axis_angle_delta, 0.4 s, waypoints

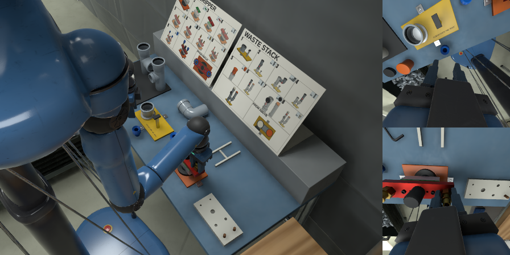R 397 -176 108, 0 0 -100, 6 -100 0, 26. L 368 173 161, 0 0 -100, -71 -71 0, 39. Base. Camera -120 -689 1204, 44 47 -77, 72 -69 0

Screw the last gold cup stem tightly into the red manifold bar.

right position: -0.1 0.0 0.0; rotation: 0.00 0.00 -1.00 54.3; gripper: 0.0
left position: 0.0 0.0 0.0
base: 0.0 0.0 0.0
